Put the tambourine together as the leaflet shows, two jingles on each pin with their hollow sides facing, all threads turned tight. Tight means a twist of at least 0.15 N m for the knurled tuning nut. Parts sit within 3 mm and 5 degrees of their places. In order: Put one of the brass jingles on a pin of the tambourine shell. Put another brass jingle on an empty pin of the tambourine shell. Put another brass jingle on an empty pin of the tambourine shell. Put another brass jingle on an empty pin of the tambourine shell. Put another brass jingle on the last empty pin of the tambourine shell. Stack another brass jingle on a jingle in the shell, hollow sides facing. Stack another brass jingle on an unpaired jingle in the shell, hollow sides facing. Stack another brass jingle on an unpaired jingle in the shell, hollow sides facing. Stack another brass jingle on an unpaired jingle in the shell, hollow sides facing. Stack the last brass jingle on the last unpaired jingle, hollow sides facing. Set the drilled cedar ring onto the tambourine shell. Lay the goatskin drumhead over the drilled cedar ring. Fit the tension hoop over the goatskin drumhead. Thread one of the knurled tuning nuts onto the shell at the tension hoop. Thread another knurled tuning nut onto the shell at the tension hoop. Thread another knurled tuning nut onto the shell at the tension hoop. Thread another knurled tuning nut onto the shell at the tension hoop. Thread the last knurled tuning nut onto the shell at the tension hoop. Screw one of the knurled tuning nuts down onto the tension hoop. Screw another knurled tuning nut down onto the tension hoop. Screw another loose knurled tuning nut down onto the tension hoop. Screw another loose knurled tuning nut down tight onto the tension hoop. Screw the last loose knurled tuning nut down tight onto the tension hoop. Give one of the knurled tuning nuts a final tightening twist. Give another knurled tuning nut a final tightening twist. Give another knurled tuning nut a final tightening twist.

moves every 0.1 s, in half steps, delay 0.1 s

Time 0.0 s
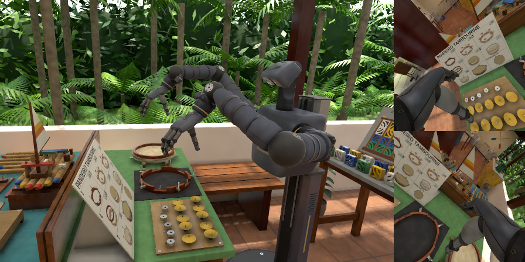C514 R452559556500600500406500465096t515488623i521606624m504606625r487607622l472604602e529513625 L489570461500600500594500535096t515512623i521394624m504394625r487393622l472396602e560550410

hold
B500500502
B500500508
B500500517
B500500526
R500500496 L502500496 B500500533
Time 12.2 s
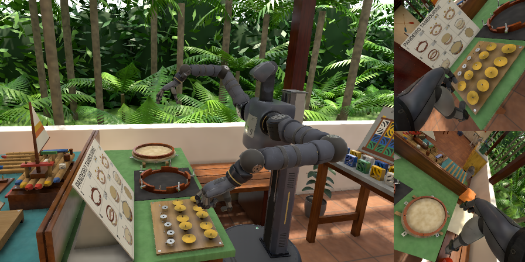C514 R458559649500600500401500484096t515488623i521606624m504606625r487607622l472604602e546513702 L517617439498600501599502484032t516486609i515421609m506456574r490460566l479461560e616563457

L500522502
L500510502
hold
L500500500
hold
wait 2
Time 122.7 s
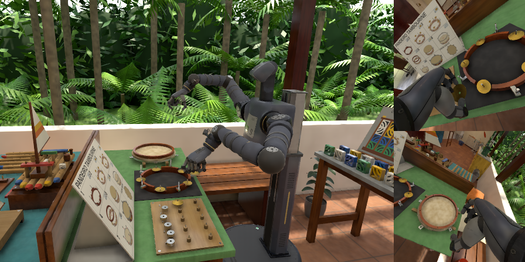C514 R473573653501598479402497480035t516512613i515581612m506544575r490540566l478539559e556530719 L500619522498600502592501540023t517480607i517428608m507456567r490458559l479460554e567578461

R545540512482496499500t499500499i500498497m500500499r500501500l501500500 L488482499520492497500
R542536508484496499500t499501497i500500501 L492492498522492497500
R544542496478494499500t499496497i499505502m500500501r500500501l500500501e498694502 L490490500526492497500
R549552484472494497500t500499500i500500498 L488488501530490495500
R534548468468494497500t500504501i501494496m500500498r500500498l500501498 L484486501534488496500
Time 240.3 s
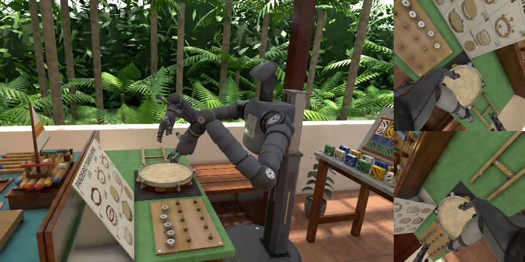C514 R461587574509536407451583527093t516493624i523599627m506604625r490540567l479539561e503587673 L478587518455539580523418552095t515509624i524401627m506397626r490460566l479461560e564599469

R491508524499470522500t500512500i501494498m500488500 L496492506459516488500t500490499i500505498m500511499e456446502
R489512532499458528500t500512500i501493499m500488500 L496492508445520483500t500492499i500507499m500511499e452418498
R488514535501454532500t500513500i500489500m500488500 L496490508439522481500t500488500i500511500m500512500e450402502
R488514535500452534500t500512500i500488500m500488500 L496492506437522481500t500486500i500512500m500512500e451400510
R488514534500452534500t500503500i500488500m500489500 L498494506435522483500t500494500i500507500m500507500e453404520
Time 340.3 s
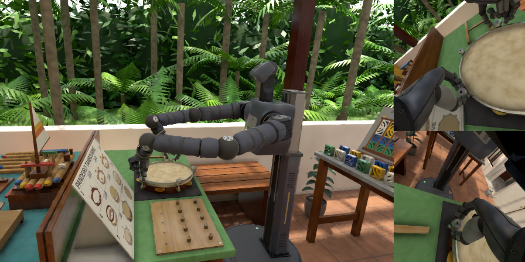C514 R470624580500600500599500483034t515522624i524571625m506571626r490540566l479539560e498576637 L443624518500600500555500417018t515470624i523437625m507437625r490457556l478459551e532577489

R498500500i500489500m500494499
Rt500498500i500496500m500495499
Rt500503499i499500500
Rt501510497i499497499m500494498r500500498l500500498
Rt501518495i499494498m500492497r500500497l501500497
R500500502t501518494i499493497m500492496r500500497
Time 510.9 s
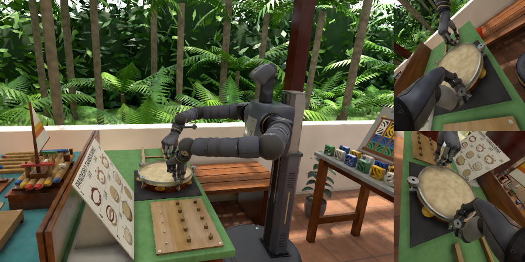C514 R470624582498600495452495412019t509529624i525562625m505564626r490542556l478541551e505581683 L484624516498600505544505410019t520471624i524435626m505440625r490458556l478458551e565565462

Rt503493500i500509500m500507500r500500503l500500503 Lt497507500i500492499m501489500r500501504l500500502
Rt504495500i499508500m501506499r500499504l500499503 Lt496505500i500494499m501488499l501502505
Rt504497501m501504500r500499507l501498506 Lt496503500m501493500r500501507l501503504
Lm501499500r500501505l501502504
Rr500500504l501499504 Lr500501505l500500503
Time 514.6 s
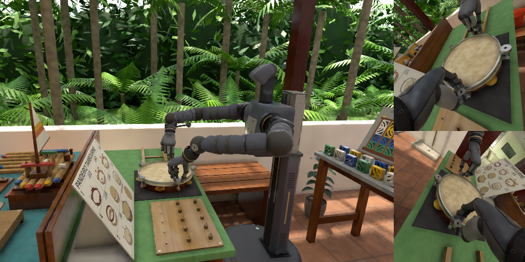C514 R470624582500600495493495400014t508532623i524560625m506562625r490541558l479540553e503583679 L484624516497600503577505437014t521468624i523438625m505440624r490460559l479460553e571561460

R500498500498552500500 L502498502500552500500t493478491i499513495m501507497r499499498l500499498
R500498500500546500500t515528489r500501499l500501499 L502498502500548500500t492476491i499514495m501508497
R502498498502540500500 L502498502500540502500t491475490i498515495r500499499l500499499e478502509
R502498498500524500500t517527489i497489496r499501499l500501499 L502498500500524502500i498513495m500509496r500498499
Lt490475489m500510495
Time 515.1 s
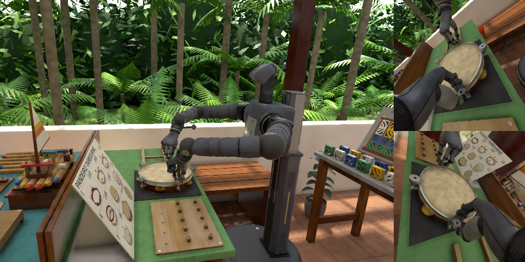C514 R469624582498600496453495412009t509534623i524561625m507556623r490542557l478541551e505580683 L484624516497600505545505411013t522468624i524440625m505439624r490459556l478458551e566564461

Rt513522490i497487495m499499499r500501499
Rt513521491m500502501 Lt490474489i498509497
Rt510516495i498490497 Lt497481493i498506498m501508496
Rt503505499i500497499m500499500 Lt497493498i499502499m500503499
Rt500499500i501501500m500499499r499499500 Lt500501500i500499500m500499500
Rt500499499i500502500m500501499 Lt500502500i501498500m500498500
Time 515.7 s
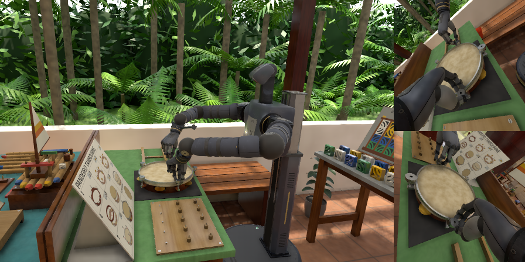C514 R469624582498600495452494412007t511534623i524562625m506550620r490543556l478542551e505580683 L484624516498600505544505410015t521470624i524441624m505439624r490457556l478458551e565564462

Rt501498499i500504500m500503500 Lt500502500i501497500m500496500
Rt501498500i500505500m500505501 Lt500503500i500496500m500496500
Rt504491501i500508500m501514503r501498503l501498504 L500500500t497506500i500492501m501493501r500502504l500502504
Rt506489501i500505500m501515504r501499506l500499503 Lt495506500i500492501m501494501r500501504l500501503
Rt506490501m500512504r500499504l501498506 Lt495503500i500494501r500500505l501502506
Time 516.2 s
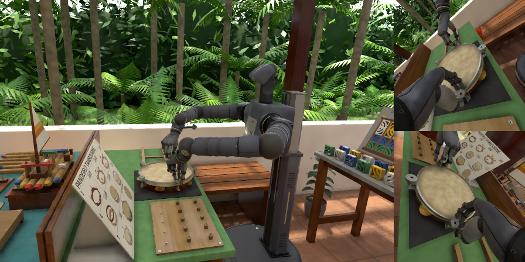C514 R469624582498600495452495412024t512526623i524570625m506561622r490541558l478540553e505580683 L484624516498600505543505410028t520476624i524433625m505432625r490459558l478460553e565564462

Rt502497501m500507503r500500502l500499503 Lm501498500r500501505
Rr500500502l500500503 Li499499500r500501505l500500503
Rt499502500r500500502l500500502 Lt499500500r500501503l500500502
R500500502500498500500m500501500r500500502 L500500500500498500500i500499500r500500502l500500502
R500498502500486500500t500501500r500500502l501500502 L500500500500486500500
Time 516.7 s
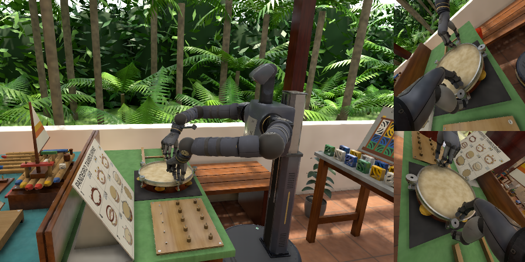C514 R469624582498600495452495412034t515521624i524571625m507571625r490540563l478539558e505580683 L484624516498600505544505410034t515478624i524429625m506429625r490460565l478461558e565564462

R500498500500470500500r500500502 L500500500500472500500
R500500500500450500500r500500502 L502500500500456500500
R498500502500432500500r500500502 L500500500500440500500
R498500502500426500500 L500500502500436500500
R500500500500428500500e486510457 L500498504500438500500
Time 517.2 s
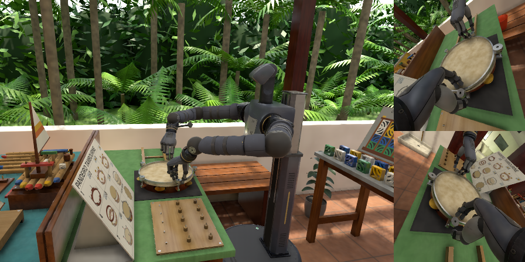C514 R469624582500600495493495400034t515522624i524571625m506571625r490540566l479540559e504582681 L484624516496600503574505433034t515478624i524429625m506429625r490459566l478461559e570562460

R500500500500438502500 L500498502500446500500e506492498
R500500500500452502500 L500498502502458500500
R500500500500472500500 L500500500502474500500
hold
R500500500500498500500
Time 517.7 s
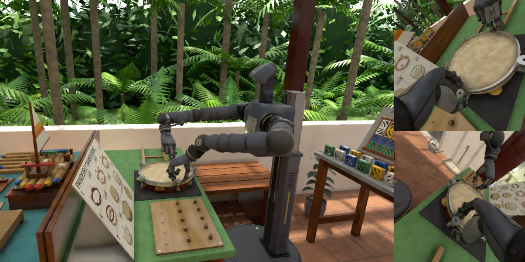C514 R469624582502600495536495407034t515522624i524571625m506571625r490540566l479540559e501583671 L484624516495600502594505465034t515478624i524429625m506429625r490459566l478461559e572560459

hold
hold
R506500498t500505500i500496500m500495500 L498500494t500495500i500504500m500505500
R512502499t500512500i500489500m500488500 L496500492t500488500i500511500m500512500
R510502498t500512500m500488500 L498500494i500512500m500512500
Rt500505500i500494500m500499500 Lt500495500i500506500m500501500
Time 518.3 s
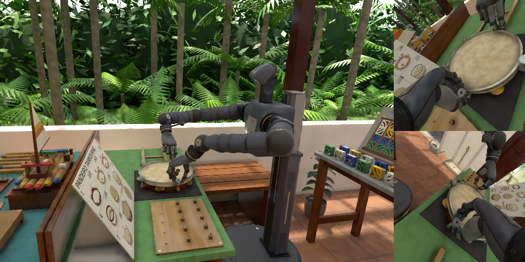C514 R471624582502600495536495407020t515530625i524565625m507563626r490540566l479540559e501584671 L484624515495600502594505465020t515471625i524436625m506437626r490459566l478461559e572560459

Rt501506498i499500499m500500498r500500499l500500499 Lt500494498i499499499m500501498r500500499l501500499
Rt502517493i498495497m499494496r500500497l500500497 Lt501483493i498504497m499506495r500500497l501500497
Rt503522491i498491496m499490495 Lt501485495i498504498m499506497
R500498500500502500500t502516494i499492498m500493497r500500497l501500497 Lt501485495i499506498r500500497l501500497
R500498500500514500500t502517494i499490497m500491497r500500497 L498498500500510502500t502483494i499507498m500507497r500500497
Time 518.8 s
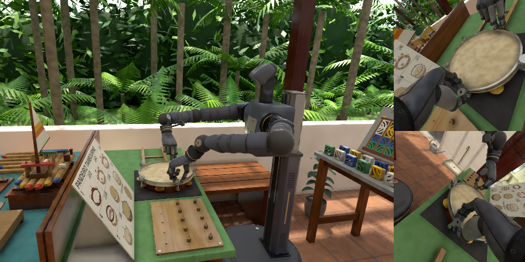C514 R471625582502600495536495407016t515532623i524564625m506562624r490540563l479540557e501584671 L484624515496600502594505465017t515469624i523437625m506438624r490460563l479461557e572560459

R502498500500528500500r500500497l501501498 L498498500500524502500t502480492i499509497m500509496l500500498
R502498500500540500500t502518494i498490497r500500497l500500498 L500498500500536500500t502477491i498510497m500510496r500500497l500500498
R500498500500550500500t504519494r500500497l500500498e510482539 L500498502500546500500t501477491m500510496l500500498
R500498500500556500500 L500498502500550500500t499485495i499507498m500507498r500499497l500499498
R500498500500556500500t507521493i498490497m499490496r500501498l500501498 L500498502500550500500t497483494i499508497m501507497l500499498
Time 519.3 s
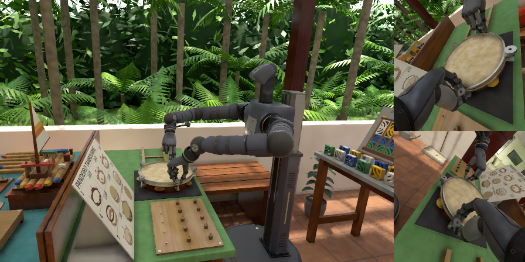C514 R471625582501600495503495400015t512532623i524563624m506562625r490540559l479540553e503582678 L484624514496600503580505440015t519468623i523437625m505438624r490460559l479460553e572561459

R500498500498554500500t508524491i498489497m499488495 L500498504500548500500t496480492i499510496m501509496
R502498500498550500500t510526489i498488496m499488494r499501498 L500498502500544500500t496477491i499510496m500510495r499499499l500499499
R502498500500546500500i497486496m500491496r499501499l500501499 L502498502500540500500i499509497r499499499
R502498500500538500500t512525490i497486495 L502498502500534502500t494477491l500499499
R500496500500524500500 L500498502500522500500r500499499
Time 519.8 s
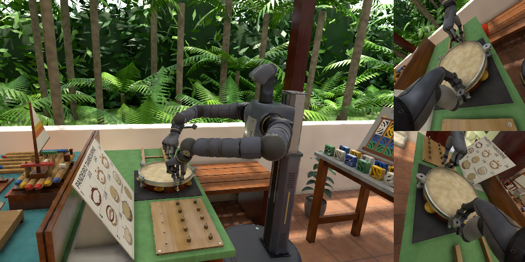C514 R471625582498600495458495409010t509535622i524563625m505557623r490541557l478541551e505578683 L484624515498600505549505413013t520467623i523439624m505438624r490458557l478459551e567565461

Rt512525490i497482493m500496499r500502499
Rt512524491i497482494m500496499 L502498502500502500500t492478490i499505498r500499499
Rt512523491
Rt509517494i498487496m500499499 Lt494483494i500504499m501508497
Rt503506498i499495498m500501500 Lt497495499i500502500m500503499
Rt500499500i500501500m500502501r500499500 Lt500501500i500499500m500499500
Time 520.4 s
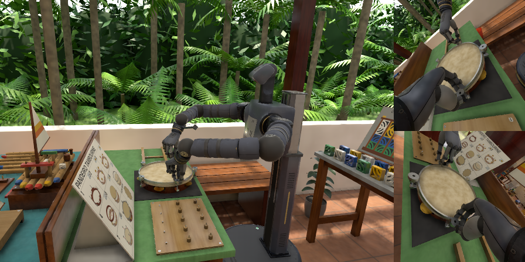C514 R471624582498600495452495413005t511536623i524563626m505549620r490543556l478542551e505578683 L484624515498600505544506410013t520468623i523440624m505438624r490457556l478458551e565566461

Rt500499500i500502500m500504501 Lt500502500i500498500m500498500
Rt500498500i500503500m500505501 Lt500502500i500496500m500497500
R502500498t501497499i500504499m500505500 L500500500t500503500i500495500m500496500
R502500498t503490501i500508500m500515503r500499504l500498504 Lt497507501i500494501m500495501r500501502l500501504
Rt505488501i500505500m501519504l500499503 Lt496506501i500494502m501495501r500502506l500501503
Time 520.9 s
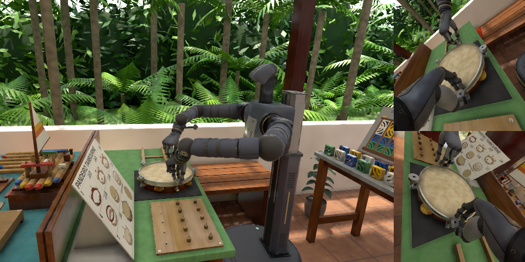C514 R471624582498600495452495412015t510531623i524567625m505555621r490542556l478542551e505578683 L484624515498600505544506410023t521472624i523436624m505434624r490457556l478458551e565566462

Rt506489501m501513503r500499507l501498506 Lt496504500i500495501r500501505l501502505
Rt503497500r500499505 Lm501498500r500503504l500500503
Rt500501500i499500500r500499505l501499504 Lt498501500i501498500r500502503l500500503
Rr500500502l500500502 Lr500501503l500500502
Rr500500502 L500500500500494500500e506488498
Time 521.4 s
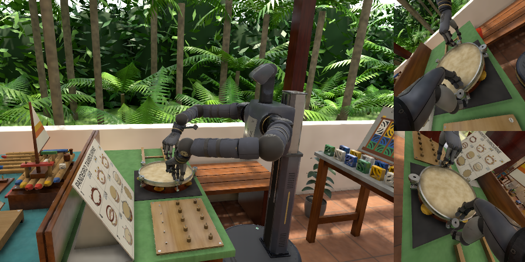C514 R471624582498600495452495412035t515522624i524572625m506571625r490540565l479539559e504578683 L484624515498600505544505410034t516478624i524429625m506429625r490461563l478460557e565566462

R500500500500502500500r500500501l500500501 L500500498500468500500l500500501
R502500500500504500500 L500500498498440500500r500499501l501500501
R504500500500504500500 L502500500500432500500r500499501e530470491
R502498500500504500500 L500498502500436500500r500499501
R500500500500504500500 L500498502500438500500r500500501l500501501
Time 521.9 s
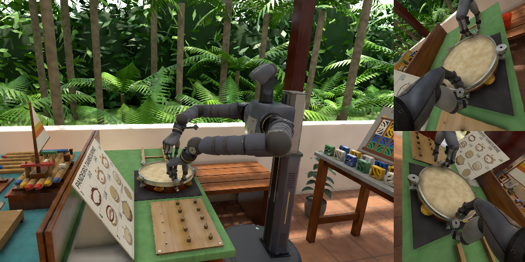C514 R472624582498600495449495414034t515522624i523572625m506571625r490540566l479539560e504578683 L484624515496600503580505440034t515478624i524429625m506429625r490460565l479460559e571559460

R500500500500504500500 L500500502500438500500e506500498
R502500500500506500500 L500500500500436500500
L498500498500434500500
R502500500500504500500 L496498500500430502500
R502500500500506500500 L496498500500420502500
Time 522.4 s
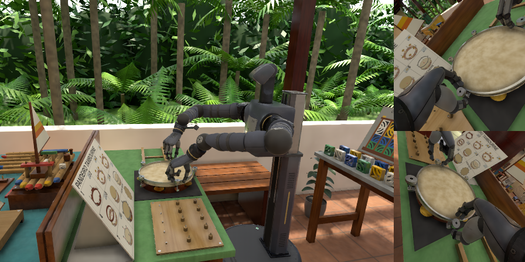C514 R472624582498600495446495416034t515522624i523572625m506571625r490540566l479539560e504578683 L484624515496600501599504490034t515478624i524429625m506429625r490460566l479461559e571559460

R502500500500506500500 L498498500500408500500
R502500500500506500500 L498498500500400500500e414484546
R502500500500508500500 L496500500500398500500
R502500500500508500500 L496500500498400500500
R502500498500506500500 L498500502498408498500
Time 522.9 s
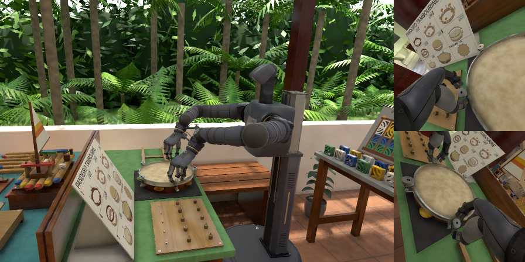C514 R472624582497600496441495420034t515522624i523572625m506571625r490540566l479539560e504578683 L483624514495600497571505570034t515478624i524429625m506429625r490460566l479461559e553558469

L500500502500438498500e448498544
L502500500500474498500
hold
hold
hold
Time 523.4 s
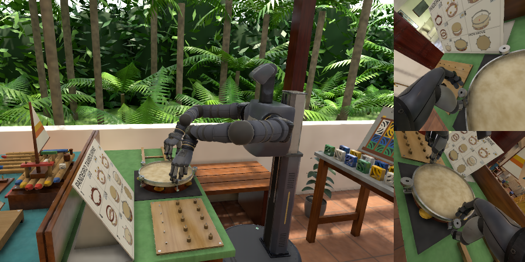C514 R473624581497600496439495421034t515522624i523572625m506571625r490540566l479539560e504578682 L483624514498600495540505591034t515478624i524429625m506429625r490460566l479461559e542558478

hold
hold
R500498502t500501500i500498500m500499500 L500500500t500497500i500502500m500502500
R500496502t500510500i500490500m500490500 Lt500489500i500510500m500510500
Rt500511500i500489500m500489500 Lt500488500i500511500m500511500
Rt500510500i500489500m500489500 Lt500489500i500511500m500511500
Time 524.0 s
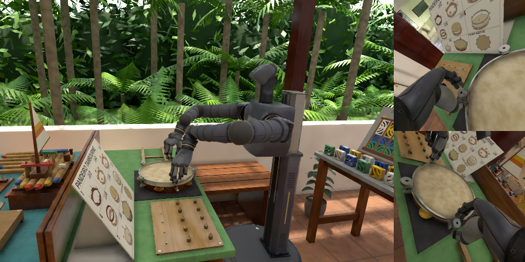C514 R472624582497600496439495421028t515525624i523568625m506568625r490540566l479539560e504578682 L483624514498600495540505591027t515474624i524432625m506433625r490460566l479461559e542558478

Rt500497500i501500500m500496500 L500500500t501494498i499500499m500500499r500500499
Rt501505498i499496498m500498498 Lt502483493i498504497m500505496r500500497l501500498
Rt502517494i498491496m499494496r500500497l500500498 Lt503474489i497508496m499509494
R502500500500502500500t503528489i498486495m499489494l501500497 L500500500500502500500i498510496m499511494r500500497l501500497
R500498500500514500500t503528489i498485495m499488495r500500497 L500498498500512500500r500500497
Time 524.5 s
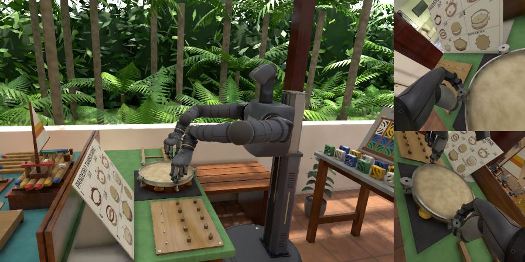C514 R472624582497600496439495421017t515530624i524562625m506561624r490540565l479539559e504578682 L483624514498600496541505591016t515468624i523438625m506437624r490460564l479461558e542558478

R500498500500526500500r500500497l501501497 L500498498500526500500t503474490i498513496m500513495r500500497l501500497
R500498498500538500500r500500497e493498484 L500498498500538502500r500500497
R500500500500546502500t506526490r500500497l500500498 L500498498500546502500r500500497l500500498
R500500500500550502500t508527490m500488494r500500497l500500498 L500498500500550500500t499474489l500500498
R500500500500552500500 L500498500500550500500
